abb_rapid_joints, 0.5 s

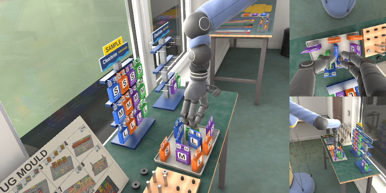R joints 72 42 -99 107 -66 -17 69, 654 -162 137, 2 13 -99, 13 98 13, 17, tips 0 -21 176, 15 19 178, -15 19 178. Torso joints 917. Base. Camera 324 494 692, 57 -65 -50, -80 -59 -13
MoveAbsJ [71.9,42.0,-99.4,107.3,-65.7,-17.1,68.6], vmax, fine, tool0;
g_MoveTo 17.1;
Set_thumb [0.0,-20.5,176.4];
Set_index [15.2,18.8,178.0];
Set_middle [-15.2,19.4,177.6];
Set_torso [917.4];
Set_base [0.0,0.0,0.0];

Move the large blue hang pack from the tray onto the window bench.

MoveAbsJ [71.7,41.7,-99.6,106.7,-65.6,-16.7,68.4], vmax, fine, tool0;
Set_thumb [0.0,-20.9,176.4];
Set_index [15.2,18.7,178.0];
Set_middle [-15.2,19.3,177.7];
Set_base [0.1,0.1,0.0];
